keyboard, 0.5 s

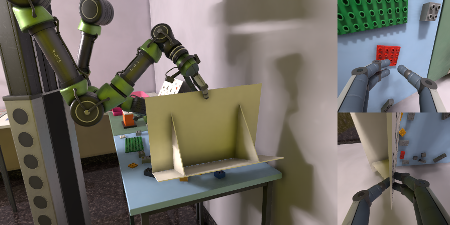R 111 155 793, 47 87 15, -31 0 95, 0, tips 0 -11 144, 12 6 146, -12 2 144. L -107 434 1250, 22 91 35, 4 -37 93, 15, tips 0 17 146, 12 -16 147, -12 -15 146. Base. Camera 492, -2 26 97, 100 6 0

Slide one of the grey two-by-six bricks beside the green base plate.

L> d115 r22 s51 k15 q7 l1
